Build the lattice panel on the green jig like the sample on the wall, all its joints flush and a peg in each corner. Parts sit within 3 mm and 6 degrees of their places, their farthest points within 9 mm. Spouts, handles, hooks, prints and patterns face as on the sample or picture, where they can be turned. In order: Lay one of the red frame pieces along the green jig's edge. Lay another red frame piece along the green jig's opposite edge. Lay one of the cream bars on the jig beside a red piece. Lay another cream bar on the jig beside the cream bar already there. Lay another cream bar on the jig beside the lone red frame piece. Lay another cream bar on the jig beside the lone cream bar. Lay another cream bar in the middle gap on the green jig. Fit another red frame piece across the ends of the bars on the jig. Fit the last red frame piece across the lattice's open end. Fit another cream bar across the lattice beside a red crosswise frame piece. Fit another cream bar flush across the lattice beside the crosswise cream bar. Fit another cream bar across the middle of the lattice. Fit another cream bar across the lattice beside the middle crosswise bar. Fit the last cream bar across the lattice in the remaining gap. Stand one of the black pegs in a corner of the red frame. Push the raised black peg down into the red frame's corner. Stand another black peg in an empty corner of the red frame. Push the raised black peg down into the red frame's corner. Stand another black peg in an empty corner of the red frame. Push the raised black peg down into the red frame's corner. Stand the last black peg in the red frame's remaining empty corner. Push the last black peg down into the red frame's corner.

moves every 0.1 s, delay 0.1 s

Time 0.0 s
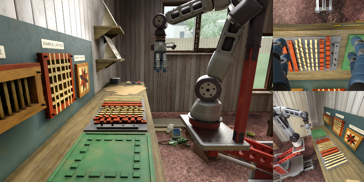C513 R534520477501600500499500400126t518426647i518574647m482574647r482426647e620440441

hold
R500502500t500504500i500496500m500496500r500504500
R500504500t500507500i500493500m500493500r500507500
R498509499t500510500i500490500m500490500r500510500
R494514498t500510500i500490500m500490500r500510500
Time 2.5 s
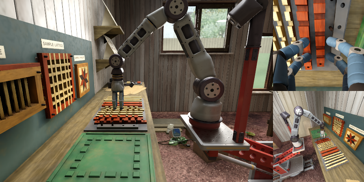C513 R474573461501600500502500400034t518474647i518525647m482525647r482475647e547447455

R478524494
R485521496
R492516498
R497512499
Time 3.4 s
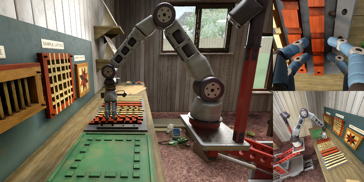C513 R465585459501600500502500400036t518474647i518526647m482526647r482474647e533456454

R501486500
R503488500
R506495500
R508500500
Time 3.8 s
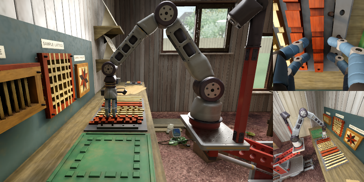C513 R466581459500600500502500400036t518474647i518526647m482526647r482474647e536454454

R508501500
R505509500
R502515500
R500513500
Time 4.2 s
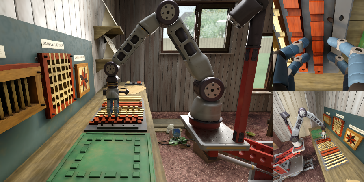C513 R469582459500600500502500400036t518474647i518526647m482526647r482474647e537453454

hold
R500500499
hold
R500500500
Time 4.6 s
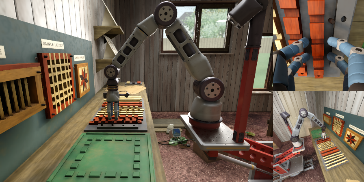C513 R469585459501600500502500400036t518474647i518526647m482526647r482474647e535454454

hold
R500503500
R500508500499500499500
R500513500
R500514501
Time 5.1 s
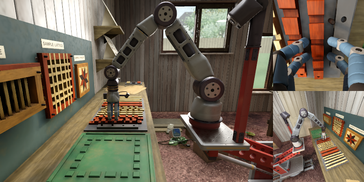C513 R469586459501600500502500400036t518474647i518526647m482526647r482474647e534455454

R500512500
hold
hold
hold
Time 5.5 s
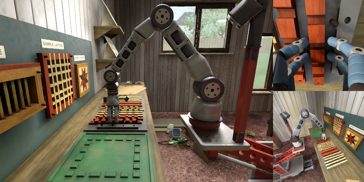C513 R469591459502600499502499400036t518474647i518526647m482526647r482474647e531457455

hold
Rt500504500i500497500m500497500r500503500
R500500501t500506500i500495500m500495500r500505500
Ri500495500m500495500r500505500
Rt500499500i500495500m500495500r500505500
Ri500500499m500500499r500505500
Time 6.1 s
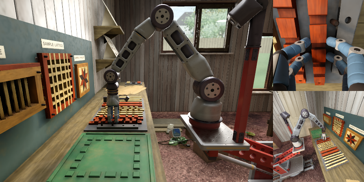C513 R469591459501600499502499400029t518478647i518523647m482523647r482478647e531457455

Rt500505499i500495499m500496499r500504499
R500500500t500510498i500490497m500490497r500510497
Rt500512496i500485495m500485495r500514494
Rr500513495
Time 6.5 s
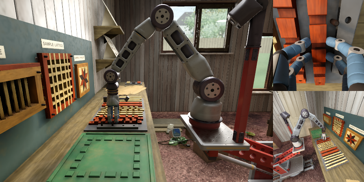C513 R469591459501600499502499400027t518479647i518522647m482522647r482479647e531457455

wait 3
R500499500
R500498500
R500491500
R500482500
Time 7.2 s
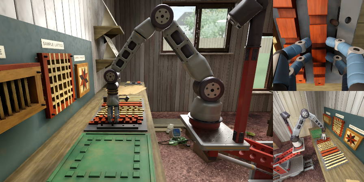C513 R469591459502600499502499400026t518480646i518522646m482522646r482480646e531457455

R500474500
R500472500
R500477498500501500500
R499488495500503500500
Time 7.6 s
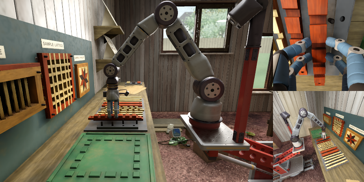C513 R469582459501600499502499400026t518480646i518522646m482522646r482480646e536453455

R496497489500508500500
R493500483500514500500
R491500476500518500500
R489499471500520500500
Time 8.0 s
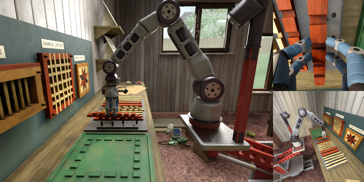C513 R467579455501600500491500400026t518480646i518522646m482522646r482480646e537453453

R488500468500520500500
R488500467499520500500
R488500467499519500500
R488499467500519500500
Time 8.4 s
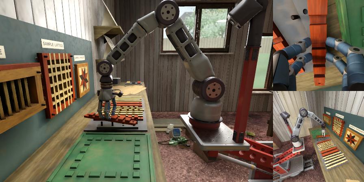C513 R462579443501600500464500407026t518480646i518522646m482522646r482480646e534455447

R488500468500520500500
R488500468499520500500
R488499468499520500500
R488500467500519500500
